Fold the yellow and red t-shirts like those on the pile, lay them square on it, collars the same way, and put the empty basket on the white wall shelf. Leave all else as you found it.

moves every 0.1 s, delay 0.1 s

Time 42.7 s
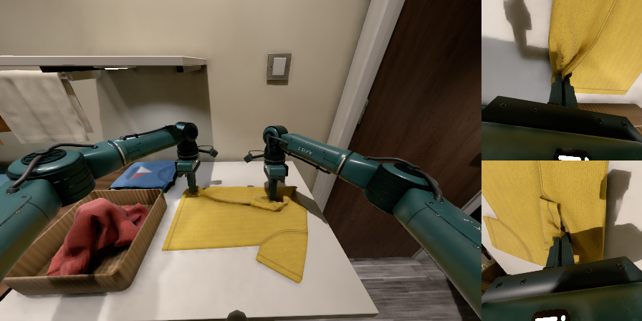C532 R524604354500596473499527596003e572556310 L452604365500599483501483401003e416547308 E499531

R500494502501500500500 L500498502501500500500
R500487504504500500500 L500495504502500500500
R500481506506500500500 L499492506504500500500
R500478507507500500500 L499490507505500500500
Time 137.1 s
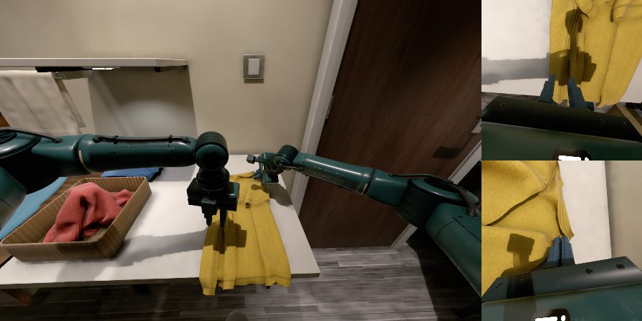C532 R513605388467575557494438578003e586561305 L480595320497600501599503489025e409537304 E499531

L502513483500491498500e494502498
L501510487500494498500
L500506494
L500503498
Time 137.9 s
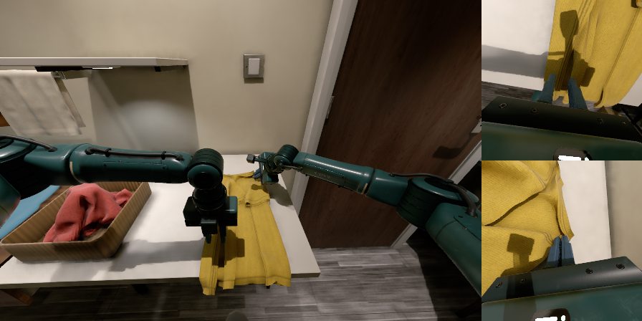C532 R513605388467575557494438578003e586561305 L481600314500600500600500501025e406539304 E499531

L500505500
L499507499
L499508499500500500505
L499509499
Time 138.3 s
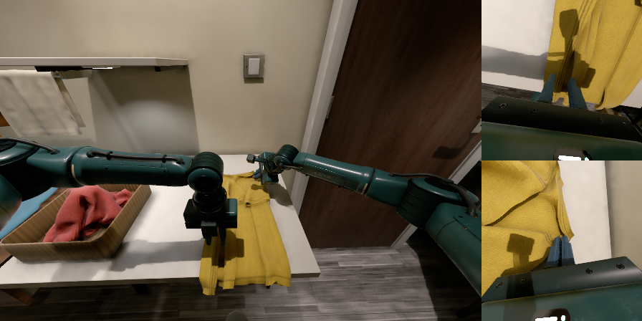C532 R513605388467575557494438578003e586561305 L480602313500600500600500501026e406540304 E499531

L499510500500500500497
L499509500
L499508500
L499506500
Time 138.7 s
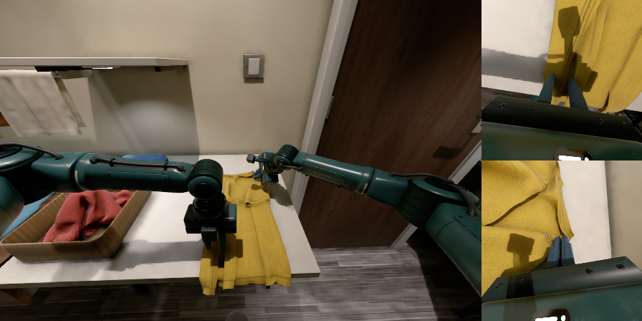C532 R513605388467575557494438578003e586561305 L480606313500600500600500501027e406542304 E499531

L499504500
hold
L500501500
L500501500
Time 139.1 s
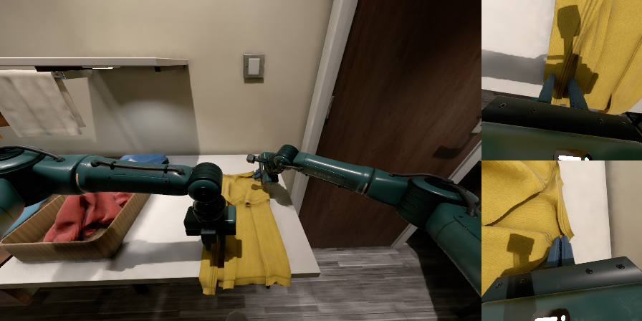C532 R513605388467575557494438578003e586561305 L480608313500600500600500501027e406543304 E499531

hold
hold
hold
L500500499
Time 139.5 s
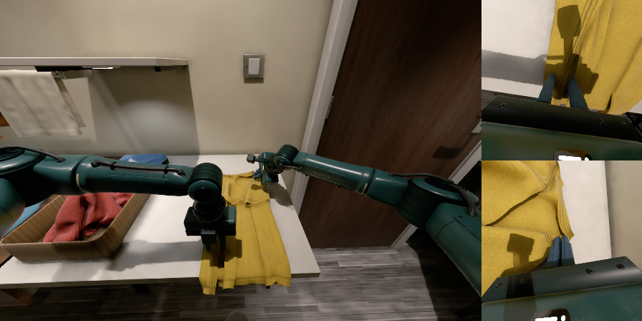C532 R513605388467575557494438578003e586561305 L480608313500600500600500501027e406543304 E499531

hold
hold
hold
L501500500500499500494
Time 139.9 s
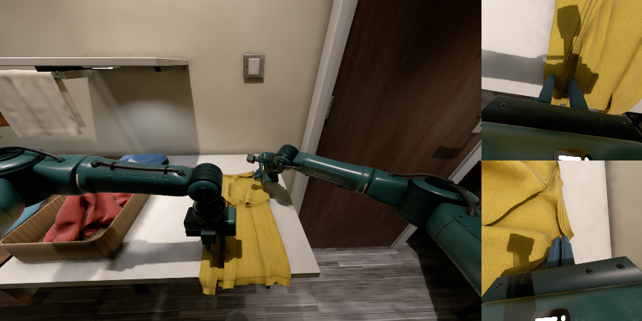C532 R513605388467575557494438578003e586561305 L480608313500600500600500501027e406543304 E499531

L502500500500499500490
L502500500
L502500500499501500493
L502500500
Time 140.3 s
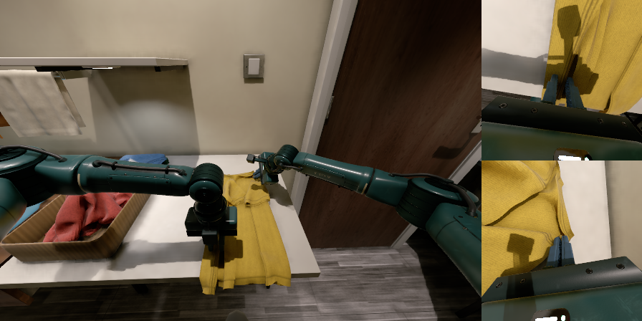C532 R513605388467575557494438578003e586561305 L480608313500600500600500502013e406543304 E499531

L502500500500500500497
L502500500
L502500500500500500495
L502500500
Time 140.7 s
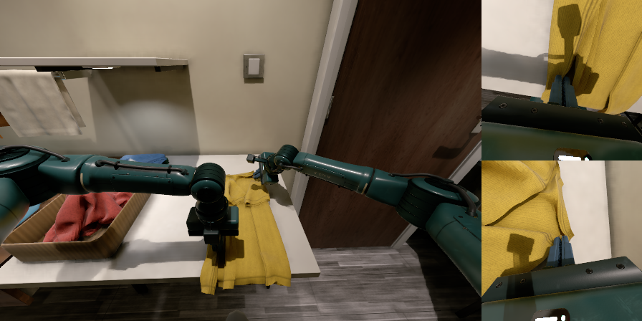C532 R513605388467575557494438578003e586561305 L481608313500600500600500502002e407543304 E499531

hold
L501500500
hold
hold
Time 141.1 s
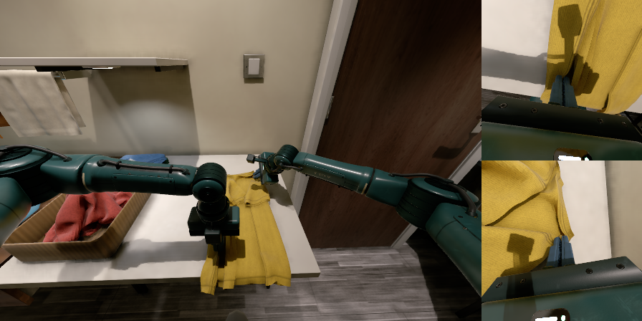C532 R513605388467575557494438578003e586561305 L482608313500600500600500502002e408543305 E499531

hold
hold
L500497500500500502500
L501492500500500503500
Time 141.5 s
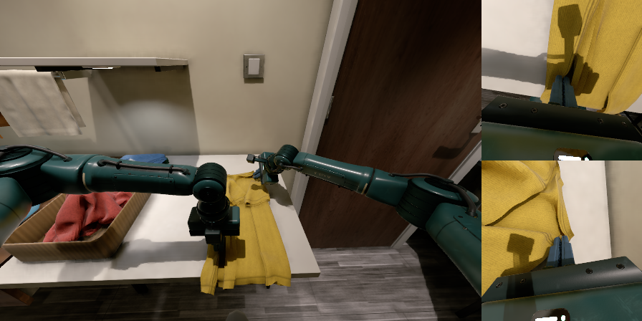C532 R513605388467575557494438578003e586561305 L482608313500600500600500502002e408543305 E499531

L503489500500500505500
L504488499500500506500
L505489499500500506500
L505491499500500506500
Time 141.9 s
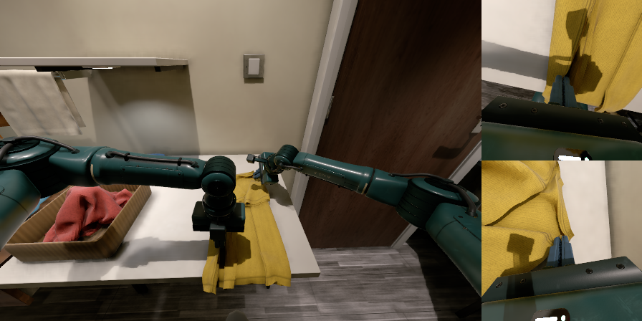C532 R513605388467575557494438578003e586561305 L483603312493600500600507502002e412540306 E499531

L506494500500500507500
L507497500500500507500
L509499499500500508500
L510499499500500508500
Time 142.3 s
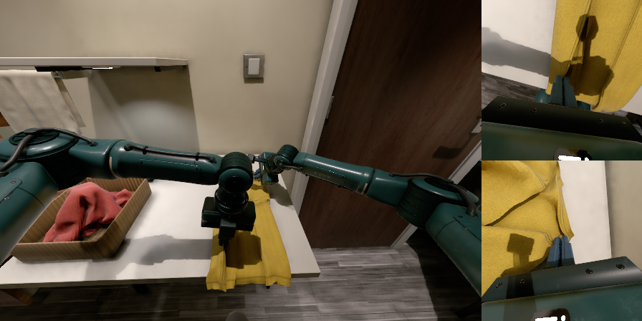C532 R513605388467575557494438578003e586561305 L486601312483599500598517502002e420537308 E499531

L510499500500500508500
L510500500500500507500
L509502499500500506500
L508504499500500506500
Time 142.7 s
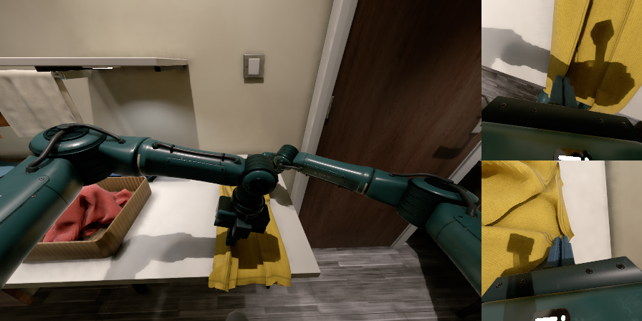C532 R513605388467575557494438578003e586561305 L490601312472596500596528502002e430536310 E499531

L506507500500500506500
L506509500500500505500
L504508500500500504500
L503506500500500503500
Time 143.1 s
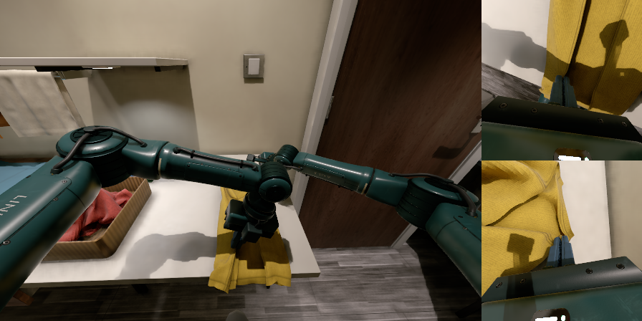C532 R513605388467575557494438578003e586561305 L493604312464593499593536502002e438538311 E499531

hold
L501501500
hold
hold
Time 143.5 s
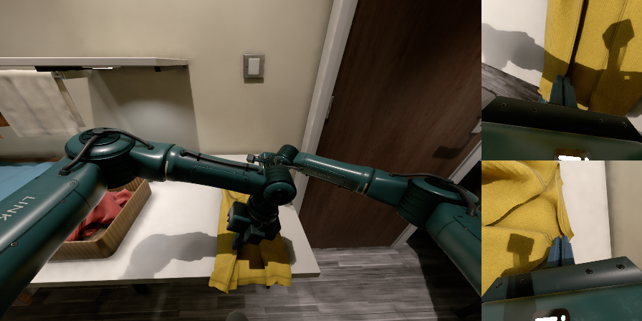C532 R513605388467575557494438578003e586561305 L493605312463593499593537502002e440538311 E499531

hold
L500501500500500501500
L500503500500500502500
L501503500500500503500
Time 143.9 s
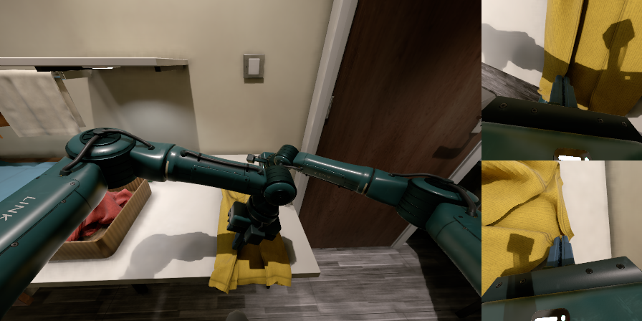C532 R513605388467575557494438578003e586561305 L493605312462592499592538502002e441538311 E499531

L501503500
hold
L500501500500500501500
hold
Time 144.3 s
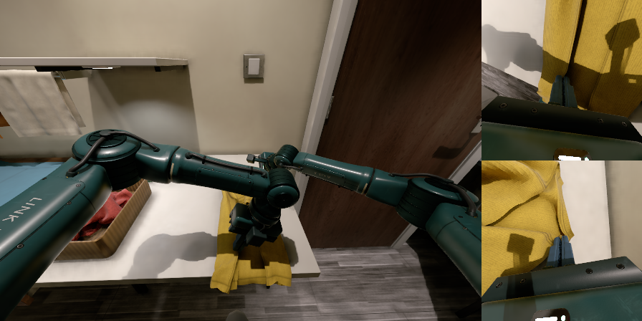C532 R513605388467575557494438578003e586561305 L493606312460592499592540502002e443539311 E499531

hold
hold
L500500500500500500514
hold
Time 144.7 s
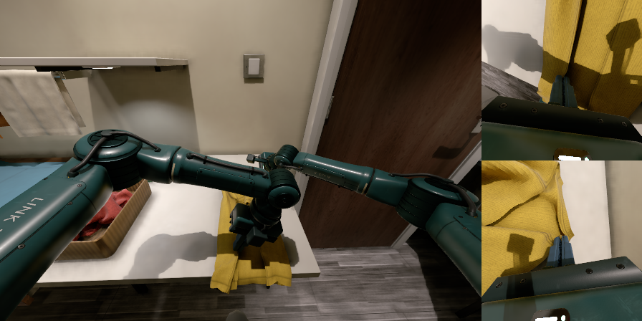C532 R513605388467575557494438578003e586561305 L493606312459591499591541502003e443539311 E499531

hold
hold
hold
hold
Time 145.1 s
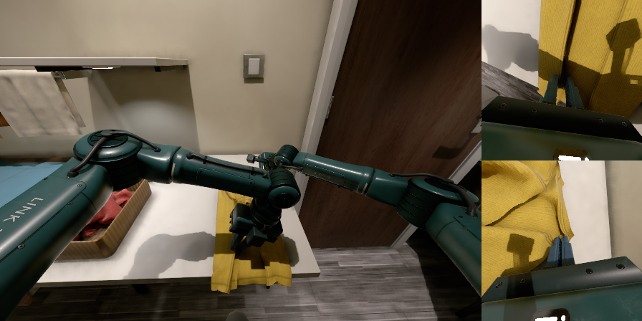C532 R513605388467575557494438578003e586561305 L493606312459591499591541502016e443539311 E499531

hold
hold
hold
L503493500500500498500
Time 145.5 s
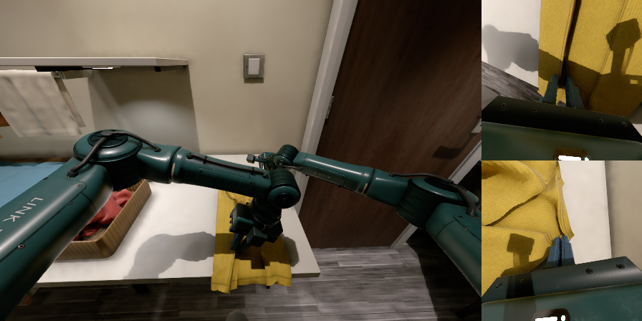C532 R513605388467575557494438578003e586561305 L493606312459591499591541502016e443539311 E499531

L507486501500501496505e499491499
L506481503500505494500e493488499
L502481506500509493500e486489499
L496482511500511492500e479489498
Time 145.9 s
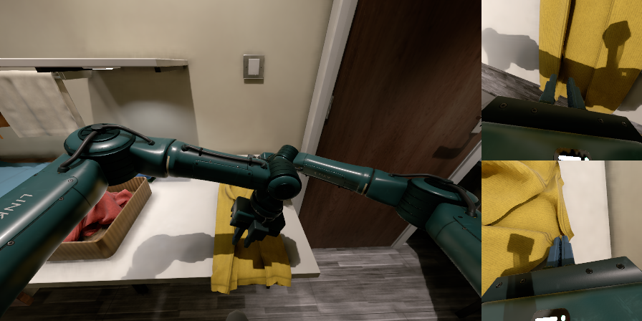C532 R513606388467575557494438578003e586561305 L496601313465594501594535497021e442537310 E499531

L493483516499512491500
L489484520499513491500
L487486522500513491500
L486489524500513492505
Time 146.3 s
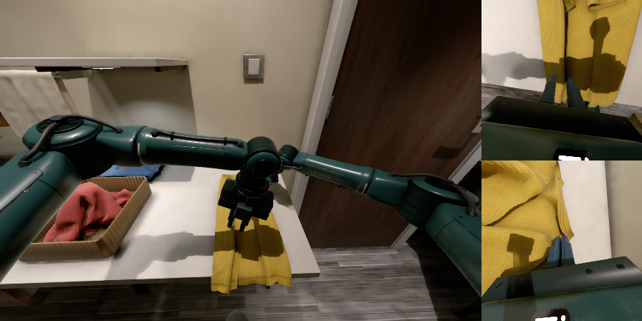C532 R513605388467575557494438578003e586561305 L492593320478597506595522480021e431533309 E499531

L487491525500513492503
L487494524500512492500
L489497522500513493500
L490499521500514495500
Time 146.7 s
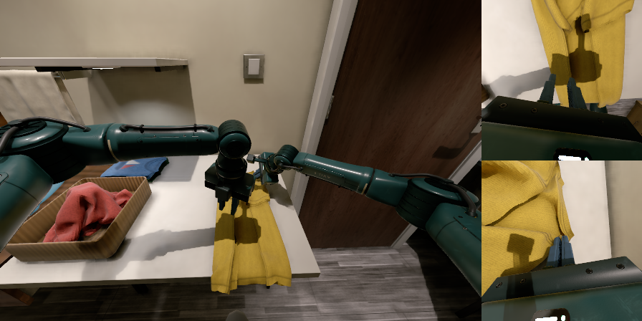C532 R513605388467575557494438578003e586561305 L487590330492599508592511462024e419534307 E499531

L492500521501515497500
L493501522501515498500
L494501523501515498503
L494501524502515498500
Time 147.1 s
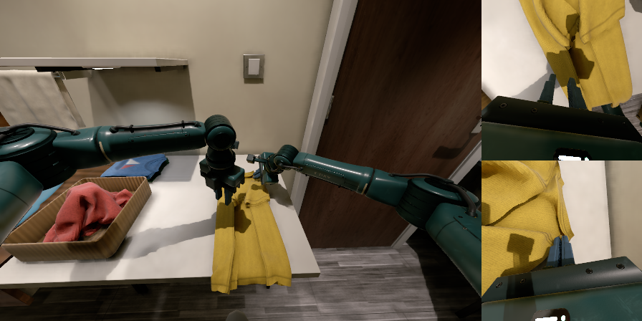C532 R513605388467575557494438578003e586561305 L483590339499599510582507443025e414536306 E499531

L495501524502515498500
L496501525501516498500
L497501525501516499500e501501500
L497501525502515499500
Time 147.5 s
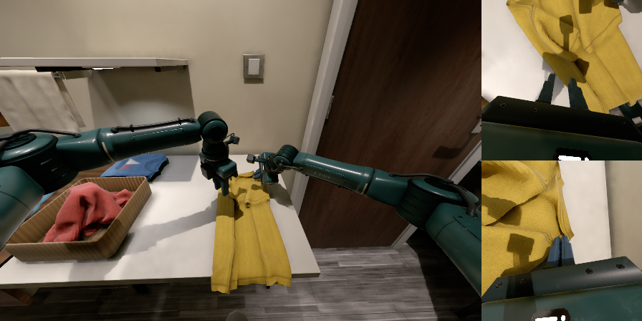C532 R513605388467575557494438578003e586561305 L481590350504599512567506426027e413539306 E499531

L498501525502515498504
L497502526501515498500
L498501526501516498500
L499501525501516498500
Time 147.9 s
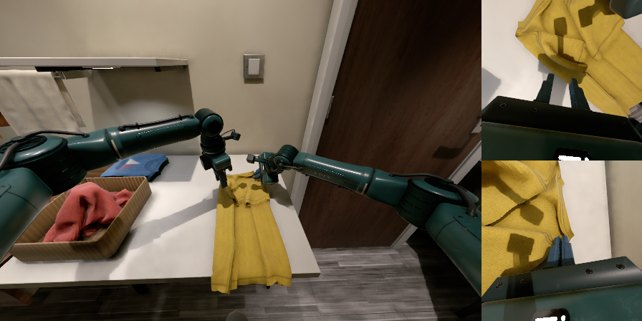C532 R513605388467575557494438578003e586561305 L480590360509599512549506413031e416540307 E499531

L499502525501515498500
L499503526502514498500
L500505525501514499500
L500510525501514500504
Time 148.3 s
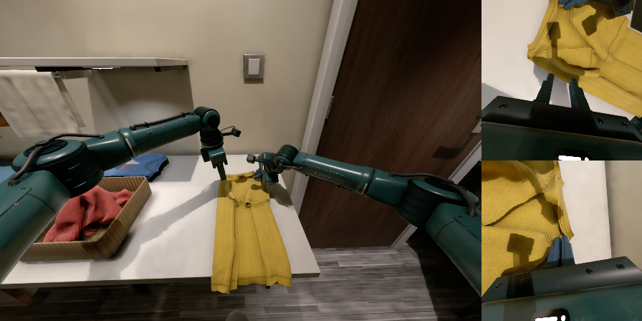C532 R513605388467575557494438578003e586561305 L480591371515598511529506404031e421543309 E499531

L501514525500513500500
L502517524500512500500
L503517522500511500497
L503515518501508500500
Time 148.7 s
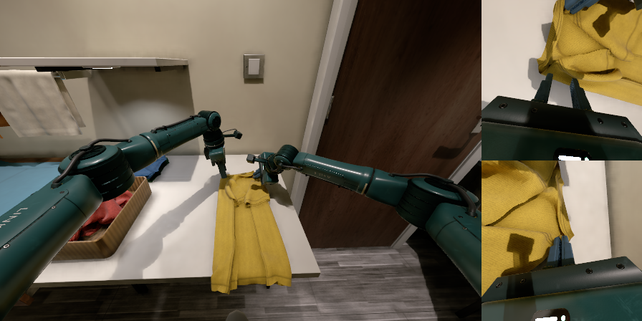C532 R513605388467575557494438578003e586561305 L480597382517598508510506401034e433546311 E499531

L503512513500506500500
L501506507
hold
L499500502501500500500
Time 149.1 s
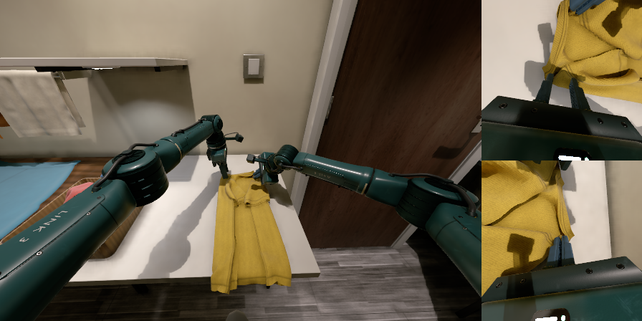C532 R513605388467575557494438578003e585561305 L481600386517598506503506400032e450548310 E499531

hold
hold
L501501501501500499500
L501503503502500498500
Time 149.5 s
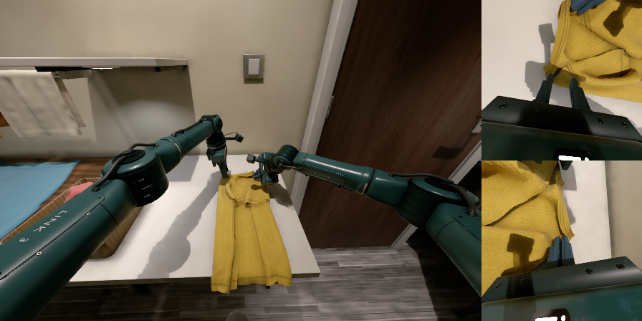C532 R513605388467575557494438578003e586561305 L481600386517598507503507400032e450548310 E499531

L501506505503499496500
L501508506503499496500
L501508504503499496500
L502507503504499496500
